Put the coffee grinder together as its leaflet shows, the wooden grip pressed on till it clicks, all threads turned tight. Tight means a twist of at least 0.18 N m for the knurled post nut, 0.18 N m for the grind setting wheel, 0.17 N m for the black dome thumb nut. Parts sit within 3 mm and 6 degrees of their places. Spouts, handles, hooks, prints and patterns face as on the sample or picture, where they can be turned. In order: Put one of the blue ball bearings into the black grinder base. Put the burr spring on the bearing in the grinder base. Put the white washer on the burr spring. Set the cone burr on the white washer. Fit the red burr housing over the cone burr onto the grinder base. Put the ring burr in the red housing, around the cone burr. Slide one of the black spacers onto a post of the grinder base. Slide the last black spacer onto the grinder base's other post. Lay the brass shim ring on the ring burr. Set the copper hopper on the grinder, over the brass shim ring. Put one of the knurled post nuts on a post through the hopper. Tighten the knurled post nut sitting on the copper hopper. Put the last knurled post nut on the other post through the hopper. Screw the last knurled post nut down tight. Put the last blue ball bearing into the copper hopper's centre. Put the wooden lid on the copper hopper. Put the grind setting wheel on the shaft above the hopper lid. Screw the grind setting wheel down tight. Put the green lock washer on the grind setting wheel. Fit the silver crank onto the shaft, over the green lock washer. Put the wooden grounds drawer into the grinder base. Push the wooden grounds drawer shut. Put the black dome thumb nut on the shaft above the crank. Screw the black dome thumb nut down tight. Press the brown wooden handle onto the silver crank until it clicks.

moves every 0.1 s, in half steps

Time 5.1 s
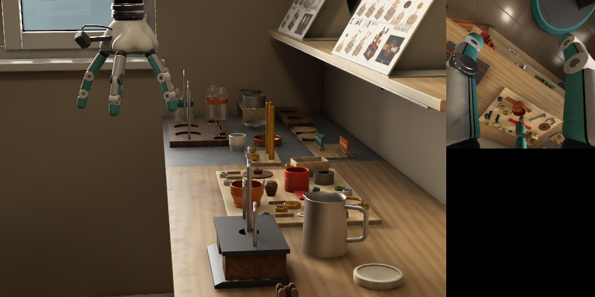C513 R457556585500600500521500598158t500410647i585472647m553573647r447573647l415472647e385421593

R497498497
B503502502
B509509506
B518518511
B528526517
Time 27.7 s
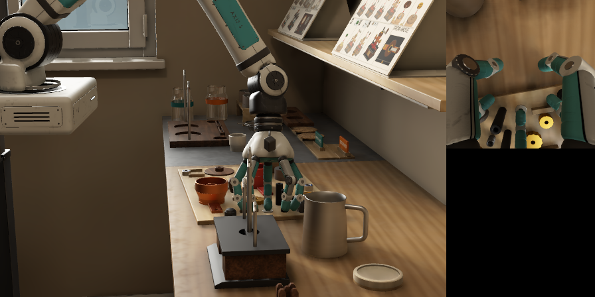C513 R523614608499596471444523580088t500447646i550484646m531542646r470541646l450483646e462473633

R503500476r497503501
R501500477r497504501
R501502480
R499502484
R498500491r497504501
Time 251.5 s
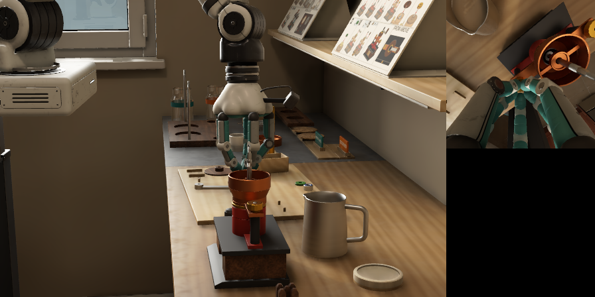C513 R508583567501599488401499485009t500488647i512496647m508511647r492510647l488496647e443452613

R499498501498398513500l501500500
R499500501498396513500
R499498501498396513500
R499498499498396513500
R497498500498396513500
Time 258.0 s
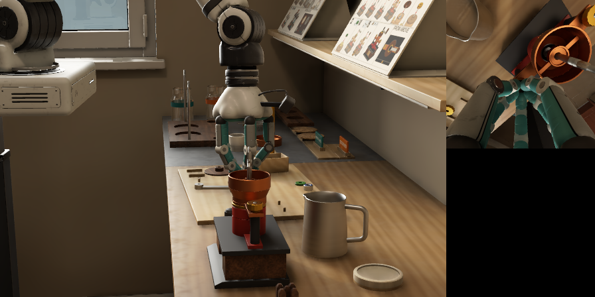C513 R508585567500599488401502512009t500487647i512496647m508510647r494510646l490496646e444453612

R500508500500516497500
Rl496498503
R499508499r497499501
hold
R499502499l495498503
R499494499500500500500
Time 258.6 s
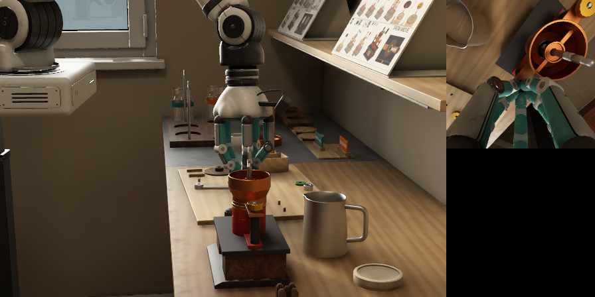C513 R508585567501599488402503519009t500487647i512496647m508510647r493509647l490496647e444453612

R499490501500482503500
R499490501498460504500r500500499l498500501
R497494500498432507500r501501500l502502499
R497498500499410511500l503502498
R497498500498400513500r501501500
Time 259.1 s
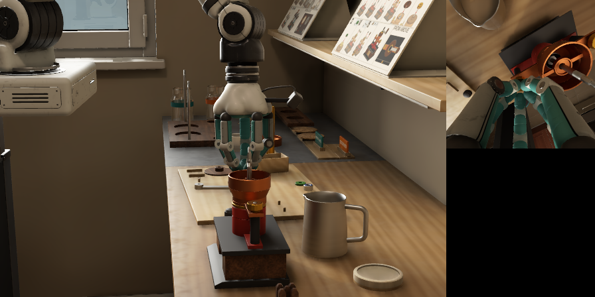C513 R509583567501599488405497470009t500488647i512496647m507511647r492510647l487495648e443452613

R499498501498396513500
R499498501498396513500
R499498499499398511500
R499500499499398511500
R497500500498396513500
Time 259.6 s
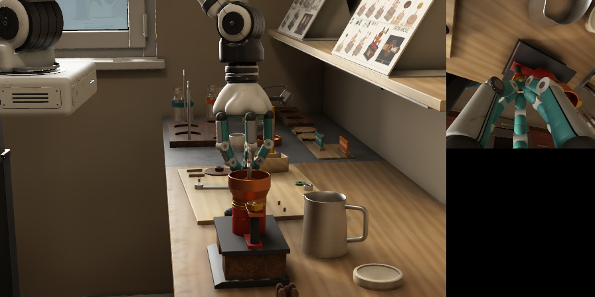C513 R509583567501599487473488405009t500488647i512496647m507511647r493510647l488496648e443452613

R497498500498396513500
R499498501499396514500
R499498501499396514500
R497500500498396513500
R497500500498396513500
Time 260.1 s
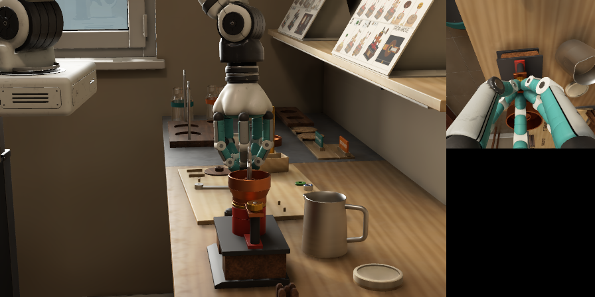C513 R509583567501599488566490426009t500488647i512496647m507511647r493510647l488496647e443452613

R497498500498396513500
R500498500498398513500
R499498501498398513500
R499500501499396514500
R497498500499396514500
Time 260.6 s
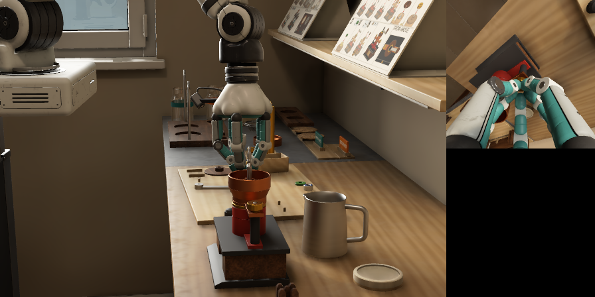C513 R509583567501599488599501515009t500488647i512496647m507511647r493510647l488496647e443452613

R497498500499396511500
R497498500499396511500
R497500500498396513500
R500500500498396513500
R499498501498398513500
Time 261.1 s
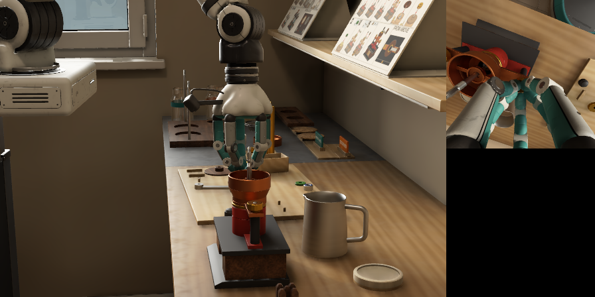C513 R509584567501599488541510591009t500488647i512496647m507511647r493510647l488496647e443452613

R499498501498398513500
R497500500498396513500
R497500500498396513500
R497498500498396513500
R499498501499408511500
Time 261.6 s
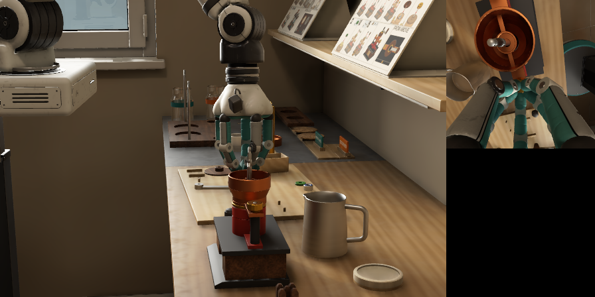C513 R509584567501599488446511583009t500488647i512496647m507511647r493510647l488496647e443452613

R499498501500428508500
R497504500500454506500
R497512500500480503500
R499512499501506499500
R497508500500534494500
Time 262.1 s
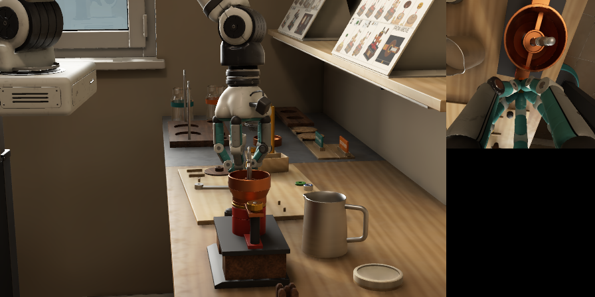C513 R509585567501599488420508560009t500488647i512496647m508511647r493511647l489497647e444453612

R497508500500562492500
R497508500502586490500m499499500
R496508498502602490500m498499499
R496506498501606489500
R496506498502606487500m498498499l500498500
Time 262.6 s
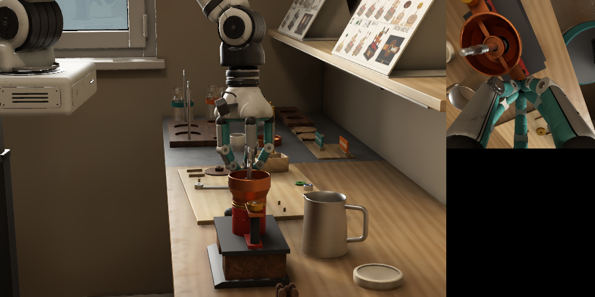C513 R509585567501599488487512598009t500488647i511496646m508511647r493511647l488497647e444453612

R496506498502606487500i500501500m498498499
R497506500502606487500l501498500
R497506500502606487500r501498499l501500500
R497506500502608487500r501498499
R497506500502608487500i502502502
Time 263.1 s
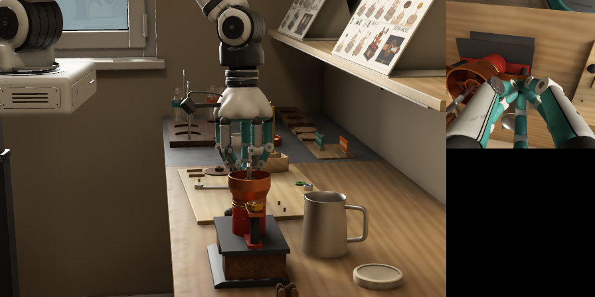C513 R509585567501599488576507564010t500488647i510496646m507511647r492511647l488496647e444453612

R497506500501606486500m499497499r501497499
R497506500501606486500i503502502
R497508500502606487500r502497499
R497508500502606487500i504501502m498496498r501498499
R497506500502606487500r501499499
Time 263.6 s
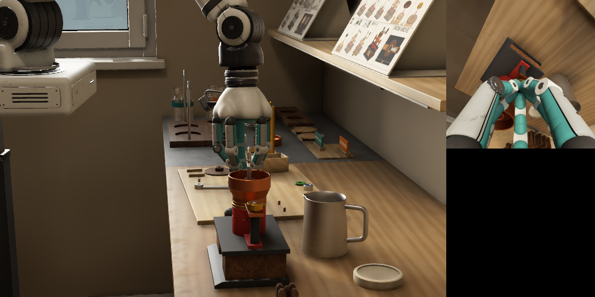C513 R509585567502599488596495471009t500488647i509497646m508511648r493510647l488496647e444453612

R497506500502606487500i505501503
R497506500502606487500i506500503m497495497r500500499
R497508500501606486500
R497508500501606486500i506500503m497495496
R497508500502606487500i506500503m498497498
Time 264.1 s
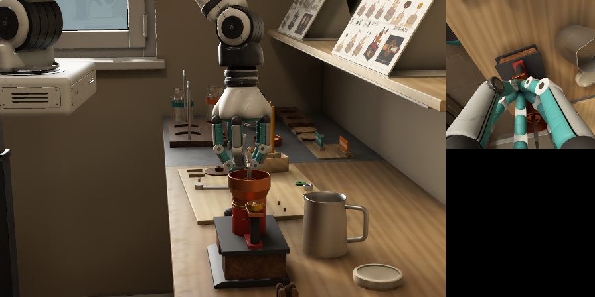C513 R509585567502599487528487405008t500488647i510497646m507510647r493510646l489497646e444453613

R499508499502606487500i506500503m500499500r500499500
R499508499502608487500i506500503m500500501
R499508499502608487500l499499501
R499508499501606486500i506500503
R499508499501606486500
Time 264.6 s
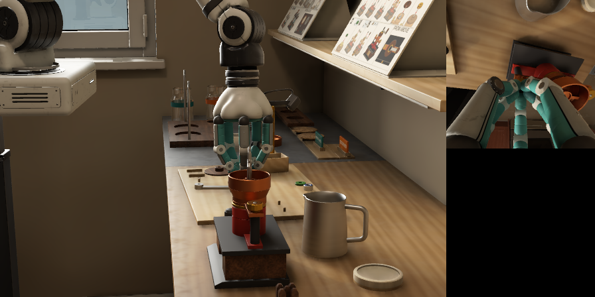C513 R509585568501599488434491425009t500488647i511496647m507510648r492511647l490497646e444453612

R499508499502606487500i506500502m500499499l498498502
R499506499502606487500l497498502
R497506500501600489500
R497506500500582492500i499500499m499500499
R497506500500558494500i496500499l496497503
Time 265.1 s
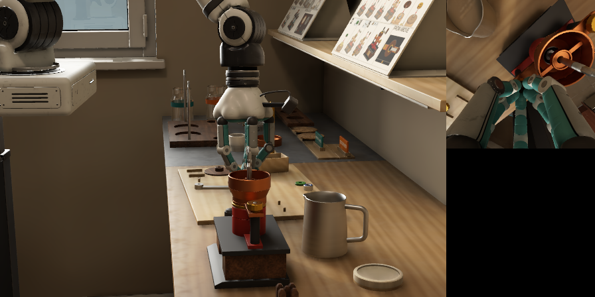C513 R509585567500599488400501506009t500488647i516496648m508509646r493511647l490498645e444453612

R497506500499530496500i495500498
R497506500500510497500l495496503
hold
Rl494496504
R499504499m500500501l494495504
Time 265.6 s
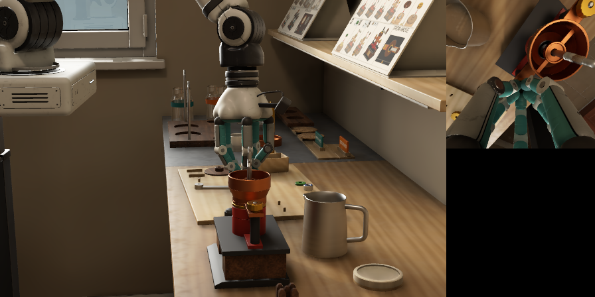C513 R509585567501599488402503519009t500488647i513496647m507509646r493511647l490498645e444453612

R499496499
R499490501499494501500l493495504
R499490501498474504500
R497492500500448506500l501501500
R497494500500422508500l504503498
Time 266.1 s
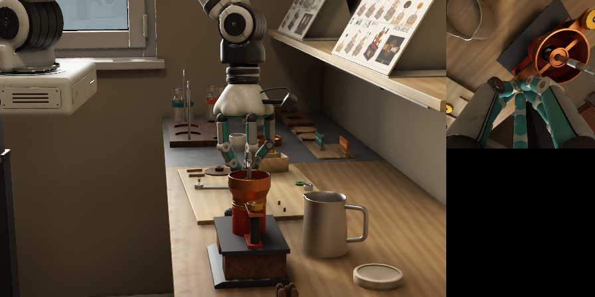C513 R509584567501599488400500498009t500488647i513496647m507510647r492510647l484494649e443452613

R497498500499406511500
R499498501498398513500
R499498499498396513500
R497498500498396513500
R497500500498396513500
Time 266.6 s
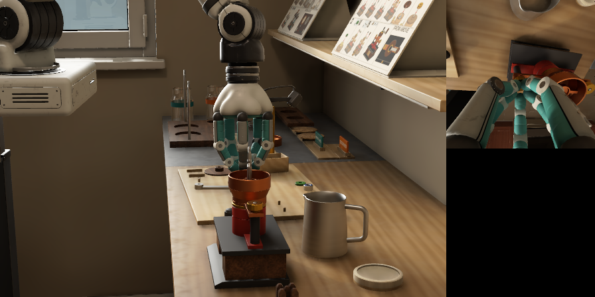C513 R509583567501599487444490418009t500488647i513496647m507510647r492510647l487496648e443452613

R499500501498396513500
R499498501499398514500
R497498500501398513500
R499500499499396511500
R499500499498396513500
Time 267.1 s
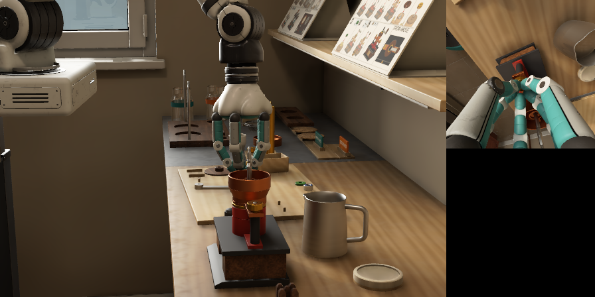C513 R509584567502599488539488409009t500488647i513496647m507510647r492510647l487496648e443452613

R499498501498396513500
R499498501498396513500
R497498500498396513500
R497498500498396513500
R497498500498398513500
